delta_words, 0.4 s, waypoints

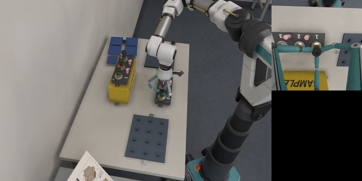R 159 1006 893, 0 100 0, -62 0 -79, 27, tips 0 -20 167, 17 10 167, -17 10 167. Base. Camera 1063, 1 74 67, 100 -2 0

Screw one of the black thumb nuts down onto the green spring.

R right 0 cw 10 close 17t500505498i495498498m504497498
